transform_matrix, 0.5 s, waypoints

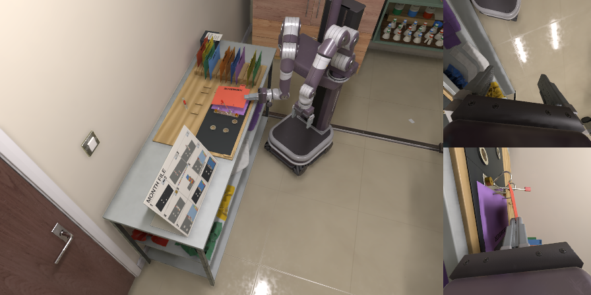R 477 -131 80, 77 -63 -7, 11 2 99, 0. L 403 230 113, 0 0 -100, 0 100 0, 94. Base. Camera 1416 864 1482, -34 -47 -81, -75 65 -6
right matrix: 0.628 0.107 0.771 0.477 0.774 0.016 -0.633 -0.131 -0.080 0.994 -0.073 0.080; gripper: 0.000
left matrix: -1.000 0.000 -0.002 0.403 0.000 1.000 0.000 0.230 0.002 0.000 -1.000 0.113; gripper: 0.094
base: 0.000 0.000 0.000

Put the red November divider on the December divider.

right matrix: 0.626 0.108 0.772 0.484 0.775 0.016 -0.631 -0.126 -0.081 0.994 -0.074 0.065
left matrix: -1.000 0.000 -0.002 0.403 0.000 1.000 0.001 0.230 0.002 0.001 -1.000 0.113
